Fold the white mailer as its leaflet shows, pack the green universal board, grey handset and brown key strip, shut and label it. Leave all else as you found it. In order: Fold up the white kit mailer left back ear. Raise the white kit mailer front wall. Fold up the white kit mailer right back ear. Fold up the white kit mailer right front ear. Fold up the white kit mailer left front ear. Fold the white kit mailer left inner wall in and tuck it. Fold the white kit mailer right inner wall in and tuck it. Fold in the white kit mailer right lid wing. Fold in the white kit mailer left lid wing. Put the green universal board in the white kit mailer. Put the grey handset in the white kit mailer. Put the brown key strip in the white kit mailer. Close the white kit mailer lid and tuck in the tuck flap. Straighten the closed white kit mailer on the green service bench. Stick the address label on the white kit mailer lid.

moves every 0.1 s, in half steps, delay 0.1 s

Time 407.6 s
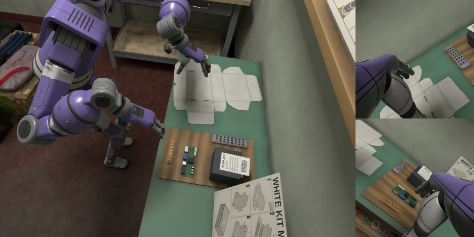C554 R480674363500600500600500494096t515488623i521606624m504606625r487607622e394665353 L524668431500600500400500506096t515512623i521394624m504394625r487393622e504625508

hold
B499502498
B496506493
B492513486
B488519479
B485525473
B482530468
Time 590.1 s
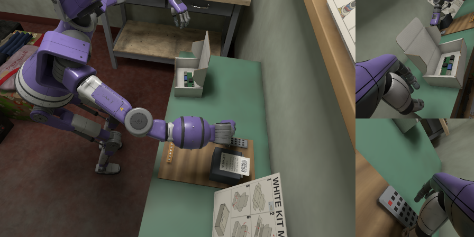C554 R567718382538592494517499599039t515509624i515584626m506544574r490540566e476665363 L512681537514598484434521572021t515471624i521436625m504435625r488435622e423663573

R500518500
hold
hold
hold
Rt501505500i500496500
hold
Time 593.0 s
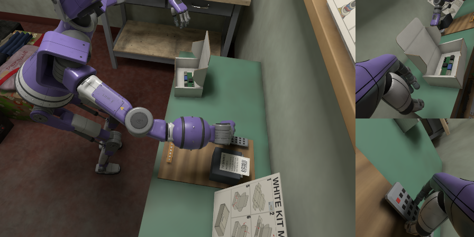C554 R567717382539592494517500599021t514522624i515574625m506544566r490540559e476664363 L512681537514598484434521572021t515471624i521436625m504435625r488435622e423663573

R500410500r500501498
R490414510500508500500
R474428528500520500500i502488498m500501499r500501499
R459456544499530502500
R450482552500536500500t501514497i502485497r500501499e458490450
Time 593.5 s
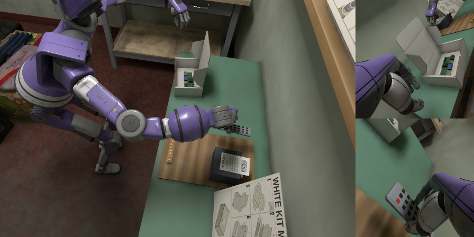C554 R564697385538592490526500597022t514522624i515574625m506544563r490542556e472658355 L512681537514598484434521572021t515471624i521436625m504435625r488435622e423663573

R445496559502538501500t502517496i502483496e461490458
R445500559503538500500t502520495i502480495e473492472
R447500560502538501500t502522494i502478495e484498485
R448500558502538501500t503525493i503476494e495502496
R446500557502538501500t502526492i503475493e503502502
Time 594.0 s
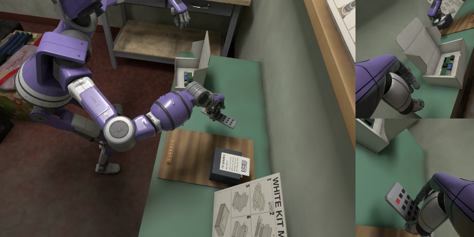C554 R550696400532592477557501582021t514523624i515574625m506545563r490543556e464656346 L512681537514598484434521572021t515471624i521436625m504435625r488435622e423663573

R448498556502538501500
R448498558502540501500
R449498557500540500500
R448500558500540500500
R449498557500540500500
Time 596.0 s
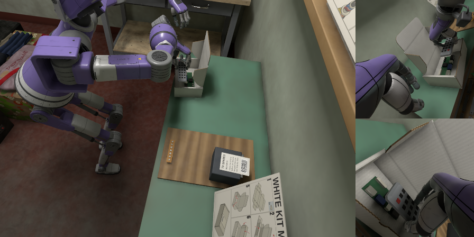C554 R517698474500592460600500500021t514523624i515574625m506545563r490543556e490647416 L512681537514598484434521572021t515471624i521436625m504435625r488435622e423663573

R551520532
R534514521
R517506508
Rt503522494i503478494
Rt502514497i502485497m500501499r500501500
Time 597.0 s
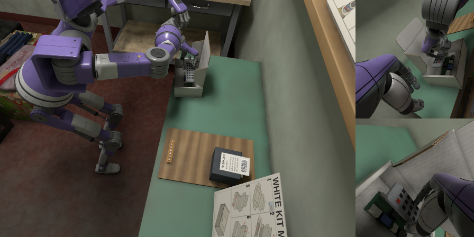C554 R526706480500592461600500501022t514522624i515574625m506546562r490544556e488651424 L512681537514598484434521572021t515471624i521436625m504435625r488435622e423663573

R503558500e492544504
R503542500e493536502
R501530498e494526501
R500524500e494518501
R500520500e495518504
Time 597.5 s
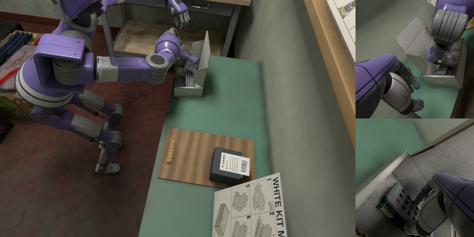C554 R527718480500592461600500501022t514522624i515574625m506546562r490544556e486659425 L512681537514598484434521572021t515471624i521436625m504435625r488435622e423663573

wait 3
Rt501509498i501491498
Rt500503500i500497500
Rt500499500i500501500
Rt500499500i500501500
Rt500498500i500502500
Rt500498500i500502500
Rt500494500i500505500m500499502r500499502
Rt501495500i500503500m500498506r500498505
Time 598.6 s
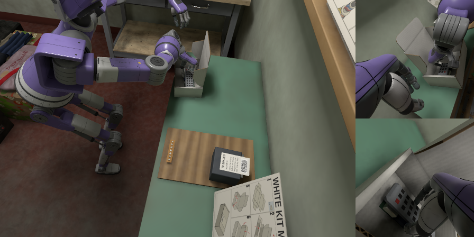C554 R527720480501592461600500501026t514519625i515577625m506546562r490544556e485662426 L512681537514598484434521572021t515471624i521436625m504435625r488435622e423663573

Rm500498507r500497506
Rm500499507r500498507
R500496500m500500506r500499505
R497476500
R496452499m500500503r500500502
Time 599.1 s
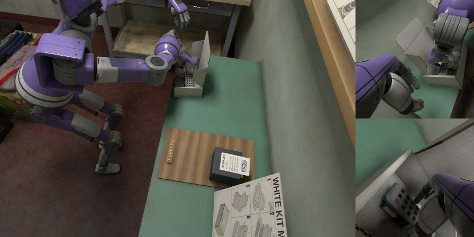C554 R527720480501592461600500501032t515514624i515580625m506543571r490540564e485662425 L512681537514598484434521572021t515471624i521436625m504435625r488435622e423663573

R494428498
R485418494
R460420480e515460471
R437438460502500501500e519450449
R436454432509498502500e521450413
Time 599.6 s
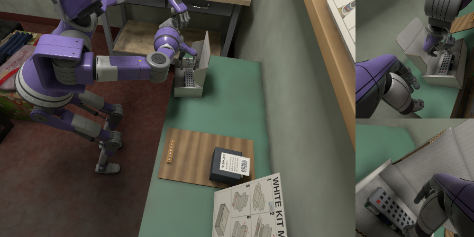C554 R523703478501592461600499501032t515514624i515580625m506543574r490540566e488654421 L512681537514598484434521572021t515471624i521436625m504435625r488435622e423663573

R452470408518494503500
R475482388526490505500
R492492381531486506500
R500496377534486505500e456508311
R500496377534488505500e432502315
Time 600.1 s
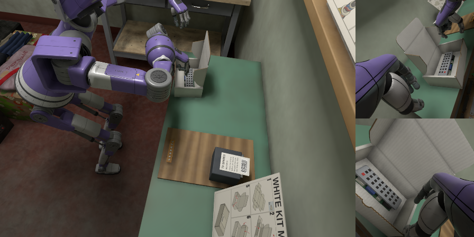C554 R512695456502598479600500509032t515514625i515580625m506543574r490540566e489649388 L512681537514598484434521572021t515471624i521436625m504435625r488435622e423663573

R496496379526492505500
R494498382520500503500
R491502383512508501500
R488504383504514501500
R489504386500518500500e413482426
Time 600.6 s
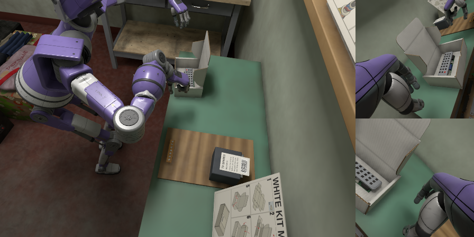C554 R511694426501600500599499512032t515514624i515580625m506543574r490540566e468650348 L512681537514598484434521572021t515471624i521436625m504435625r488435622e423663573

R487504388499520502500
R489504386499520502500
R486504389499518502500
R488504390500518500500
R488504400500516500500
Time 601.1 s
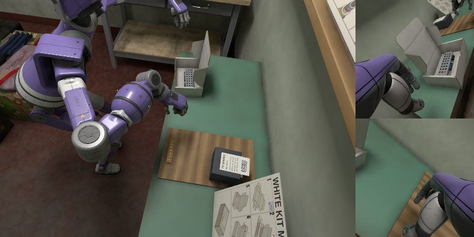C554 R508695396500600500600500496032t515514625i515580625m506543574r490540566e444646332 L512681537514598484434521572021t515471624i521436625m504435625r488435622e423663573

R492502418500512500500
R495502441500510500500
R497502470
hold
hold
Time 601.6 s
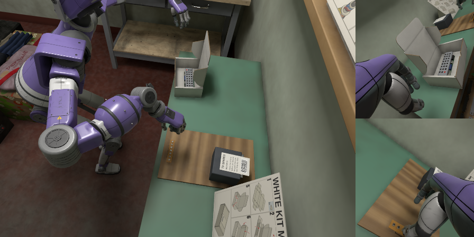C554 R506696378500600501599500486032t515514625i515580625m506543574r490540566e428642327 L512681537514598484434521572021t515471624i521436625m504435625r488435622e423663573

R500500500
R500504500t500503500i500497500
R499520502t500505500i500495500
R500542503i500495500
R500560503i501496500
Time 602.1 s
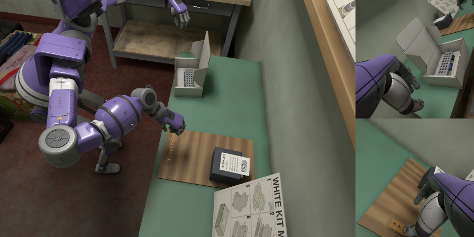C554 R505699378500600500599500486027t515517625i515576625m506543574r490540566e428643327 L512681537514598484434521572021t515471624i521436625m504435625r488435622e423663573

R500570503t501515497i502485497m500500498r500500498
R499572502t500503499i500496499m500501500r500499500
R500568500t501513497i501488497m500500498r500500498
R500554500t500494501i499507501m500500501r500500501
R500542500
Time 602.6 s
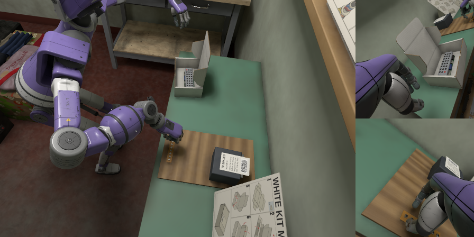C554 R506716378500600500599500486010t515529623i516564623m506544573r490540565e431646328 L512681537514598484434521572021t515471624i521436625m504435625r488435622e423663573

R500530500
R500524500
R500512500i500501501
hold
hold
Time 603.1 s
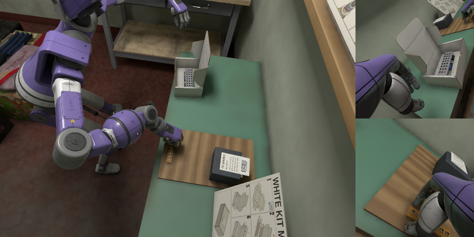C554 R506722378500600500599500486021t515521624i515573625m506543574r490540566e433649328 L512681537514598484434521572021t515471624i521436625m504435625r488435622e423663573

R500504500
Rt500502500i500497500
Rt500504500i500495500
Rt500504500i500495500
Rt500504501i500494500
Rt500503500i500493499
Rt499504500i500492499
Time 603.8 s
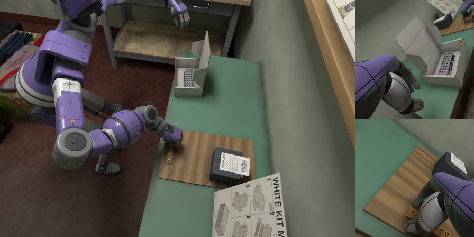C554 R506722378501600500599499486017t515525624i515571626m506543574r490540566e433649328 L512681537514598484434521572021t515471624i521436625m504435625r488435622e423663573

Rt500505500i501493500
hold
Rt500505500i501495500
Rt500502499i500497499
Rt500507498i501492498m500500499r500500499
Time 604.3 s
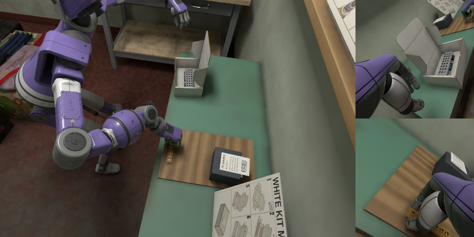C554 R506722378501600500599499486010t515528625i516563626m506543574r490540566e433649328 L512681537514598484434521572021t515471624i521436625m504435625r488435622e423663573

Rt501513496i502487496m500500497r500500497
Rt501515496i502485495
R497500500m500500497r500500497
R497494500t501514496i502485495m500500497r500500497
R498486499m500500497
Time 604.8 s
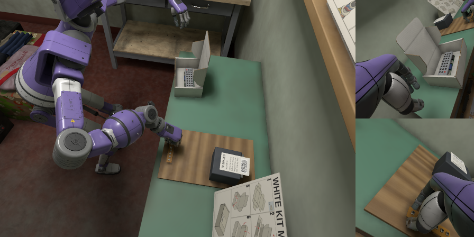C554 R505722378500600500599500486008t515529624i515561625m507544571r490540562e433649328 L512681537514598484434521572021t515471624i521436625m504435625r488435622e423663573

R500478500t501515496m500500497r500500497
R500460500
R500436500m500500497r500501497
R502414501
R500406510m500500497r500501498
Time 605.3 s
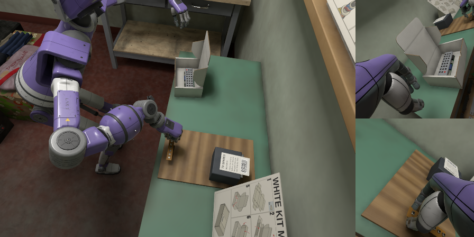C554 R505711378500600500599500486008t515530624i515561625m507544566r490541558e431646327 L512681537514598484434521572021t515471624i521436625m504435625r488435622e423663573

R503422540499498502500
R507446573499496502500e564502516
R511472601500494500500m500501498r500501499
R513488608500492500500
R510498613500492500500
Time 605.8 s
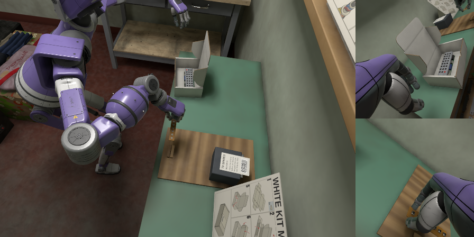C554 R507696394500600500599500489008t515530624i515561625m507544563r490542556e440645330 L512681537514598484434521572021t515471624i521436625m504435625r488435622e423663573

R511498614500492500500
R510498618500492500500
R511500614500494500500e595512583
R510500613500494500500e586508588
R511498614500492500500e579508598
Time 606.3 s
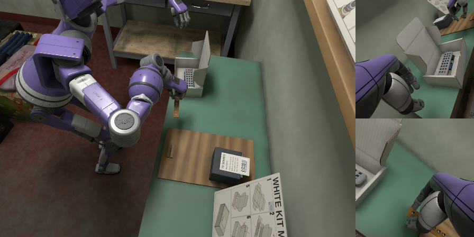C554 R510696424500600500600500495008t515530624i515561625m507545562r490542556e467650348 L512681537514598484434521572021t515471624i521436625m504435625r488435622e423663573

R509498614500492500500e569508600
R506500615500494500500e560506606
R503500615e552504607
R501502614501498498500
R500502616
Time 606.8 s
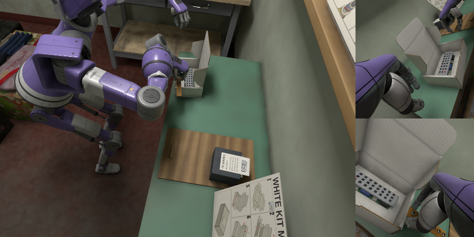C554 R512696453500600500600500500008t515530624i515561625m507545562r490542556e485652374 L512681537514598484434521572021t515471624i521436625m504435625r488435622e423663573

R499504614
R509508604e514498601
R523512593
R543516573
R556522555
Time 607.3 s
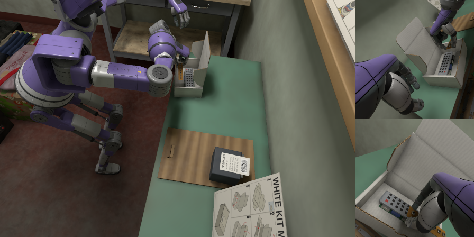C554 R515697480500600500600500500008t515530624i515561625m507545562r490542556e490653402 L512681537514598484434521572021t515471624i521436625m504435625r488435622e423663573

R557522538
R545518527
R525510514
R510504503
hold
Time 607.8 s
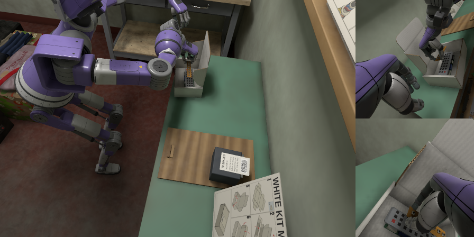C554 R525702488500600500600500500008t515530624i515561625m507545562r490542556e490654412 L512681537514598484434521572021t515471624i521436625m504435625r488435622e423663573

R501500498
R500504500
R503520500
R503538500
R504550501
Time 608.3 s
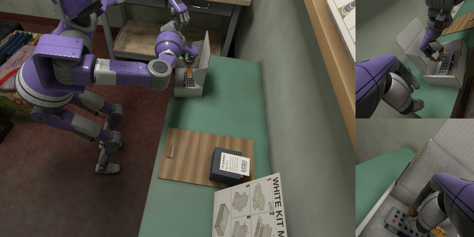C554 R526704488500600500600500501008t515530624i515561625m507545562r490542556e489655412 L512681537514598484434521572021t515471624i521436625m504435625r488435622e423663573

R504550501e496518502
R503542500
R501528498
R500522500
R500520500
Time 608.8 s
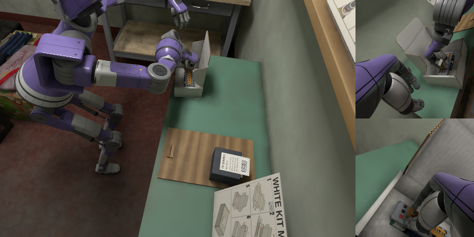C554 R527715488500600500600500501008t515530624i515561625m507545562r490542556e488660413 L512681537514598484434521572021t515471624i521436625m504435625r488435622e423663573

hold
hold
hold
Rt502511497i502489497
Rt501504499i501496499
Rt500499500i500501500
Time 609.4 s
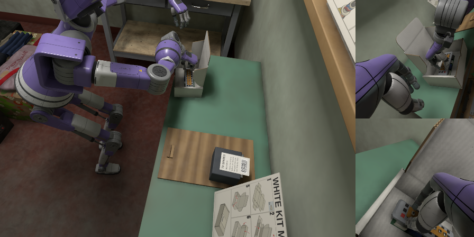C554 R527716488501600500600499501008t515529624i515561625m507545562r490542556e488662413 L512681537514598484434521572021t515471624i521436625m504435625r488435622e423663573

hold
Rt500499500i500502500
Rt500499500i500503500
R500504500t500495499i500509500m500500502r500499502
Ri499510500r500499505
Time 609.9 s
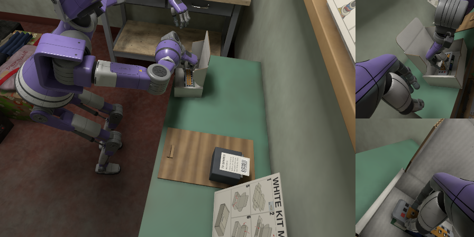C554 R527716488501600500600499501012t515526625i516562625m507545562r490542556e488662413 L512681537514598484434521572021t515471624i521436625m504435625r488435622e423663573

Rt500497500i499511501m500499507r500498506
Rt500500501i499508501m500498508r500499506
R501500498i499506501m499499508r500499505
R498480499i499505501
R497454498t500501500r500500502
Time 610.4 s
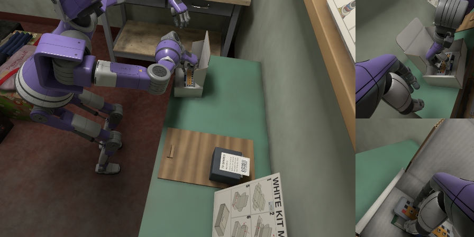C554 R526716488501600500600499501020t515523625i515573625m506543572r490540564e488662413 L512681537514598484434521572021t515471624i521436625m504435625r488435622e423663573

R487430490i500498500m500500501
R474422478i501495500m500500501e511460473
R454432455e509468452
R441450432503500502500e506478426
R446466406512502501500
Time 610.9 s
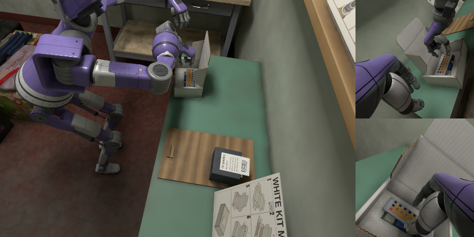C554 R519700482501600501600499501018t515524625i515571626m506543574r490540566e490654407 L512681537514598484434521572021t515471624i521436625m504435625r488435622e423663573

R466478389522504501500
R485490381530504503500
R498496378536504505500e438518330
R504500382538504503500e419512338
R505500394534502501500e409506358
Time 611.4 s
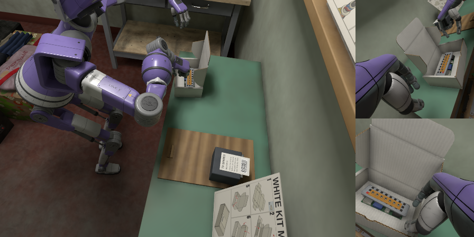C554 R513695454500597525600501498018t515524625i516571626m506543574r490540566e483657371 L512681536514598484434521572021t515471624i521436625m504435625r488435622e423663573

R504500412527502501500e417500391
R503498437522502501500
R501500468
R500502487
hold
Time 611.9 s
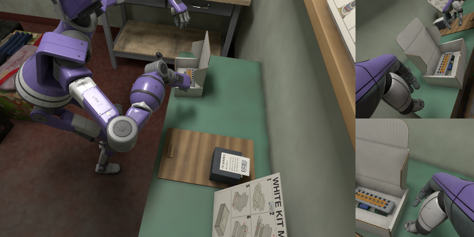C554 R514695438500591542600502497018t515524625i516571626m506543574r490540566e464657347 L512681536514598484434521572021t515471624i521436625m504435625r488435622e423663573

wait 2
Rt500496501i500505501m500500505r500500501
Rt500486501i501515501m499504521r500498514
Rt500474500i501527499m498525542r498510539
Rt500470498i503528498m498549544r497547554
Rt500477497m499557528r496564540
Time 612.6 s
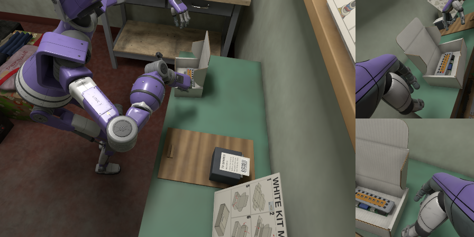C554 R514695438500591542600502497053t515505626i517592627m505555608r489542594e464657347 L512681537514598484434521572021t515471624i521436625m504435625r488435622e423663573

Ri504509498m500534510r499548516
Rm500519500r501522500
Rr501511498
Rt500502500i501493501m500498499r500501499 L500498497500498500500t500503500i500497500m500497500r500497500
Rt500508501i500487501m500489500r500493499 L501492483500492500500t500505500i500494500m500495500r500495500
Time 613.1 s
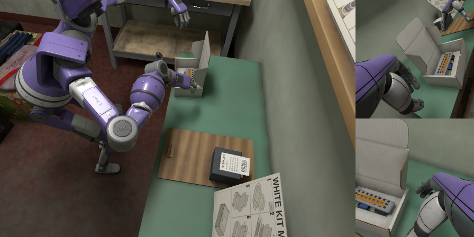C554 R514695438500591542600502497096t515488623i521605624m504605625r487603622e464657347 L512681536514598484434521572021t515471625i521436625m504435625r488435622e423663573

Rt500513501i500492501m500487500r500489500 L501484463500482500500i500495500m500495500
Rt500508501i500494500m500494500r500496500 L502472441502472501500
R503502502t500506500i500496500m500496500r500496500 L502466428502466501500
R517504511t500505500 L503460420500462500500
R533510523t500515501i500492501m500495500 L503460417499462502500
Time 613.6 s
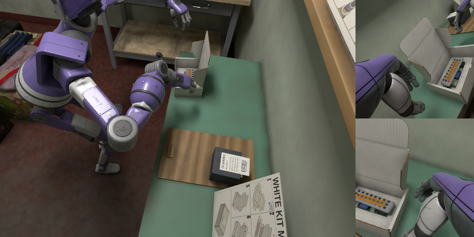C554 R514695438500591542600502496076t515500624i521592625m504592625r487593622e465657347 L512675524516598489420520557031t515476624i521430625m504430625r488430622e424662573

R546520532t500502500i500499500m500499500 L504460415499460502500
R546530535t500498500i500501500m500501500 L504460415499458502500
R530540530m500502500 L504458412500458500500
R510544523 L505458414502460501500
R501540516 L509458412502460501500
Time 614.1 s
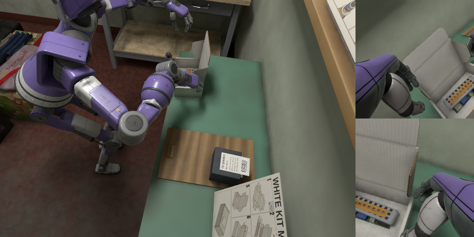C554 R524702446500591542600502497071t515504625i521590625m504591625r487592622e471662355 L513665502518598495405519525031t515476624i521430625m504430625r488430622e442663565

R500528510e502510507 L520460415500462503500e609458417
R500522507 L550464425500470500500e589446422
R501518506 L579468439500482500500e571452426
R499518504 L598478457500492500500e554470433
L605484467e542478441
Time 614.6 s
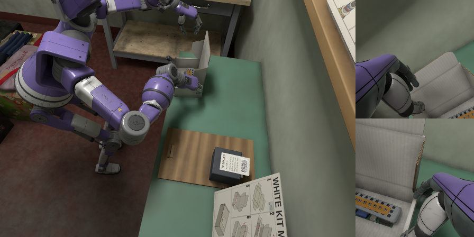C554 R524707448500590543600502497073t515502624i521590625m504591625r487592622e472664357 L525655483518598500402518500031t515476624i521430625m504430625r488430622e467653545

R496518505 L594492476500500497500e529480455
Rt500502500i500501500 L577502481e521492463
L546522489499502494500
Rt500502500i500501500 L520542497499502494500
L505554504499502494500
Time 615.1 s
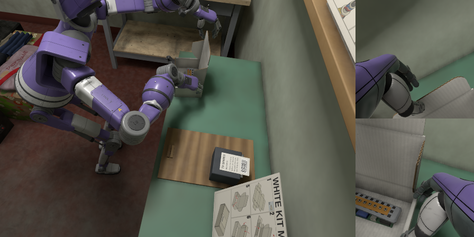C554 R524707448500590543600502497074t515502624i521590625m504591625r487592622e472664357 L543655477519598501402519499031t515476624i521430625m504430625r488430622e475650533

Rt500503501i500501500 L500550503498500496500
L499530502
hold
hold
Rt501503500
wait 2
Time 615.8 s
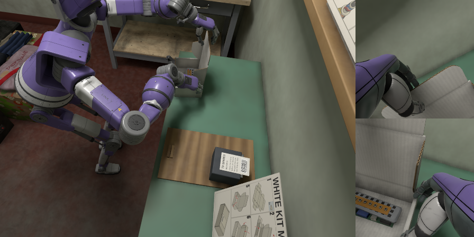C554 R524707448500590543600502497073t515502624i521591625m504591625r487592622e472664357 L543663478522598500402522499031t515476624i521430625m504430625r488430622e473656535

Rt501504501 L503502502
hold
L503502502
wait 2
Lt500494500i500504500m500505500r500505500
hold
Rt501504500 Lt500494500i500504500m500505500r500505500
Lt500495500i500504500m500505500r500505500
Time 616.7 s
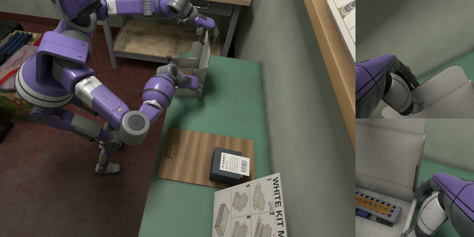C554 R524707448499590543600502497073t515502625i521591625m504591625r487592622e472664357 L543663478522598500402522499024t515472625i521433625m504434625r488433622e473656535

Lt500496500i500504500m500505500r500505500
Lt500496500i500504500m500505500r500505500
Rt501505501i499500501 Lt500495500i500504500m500505500r500505500
Li500504500m500505500r500505500
Lt500495500i500504500m500505500r500505500
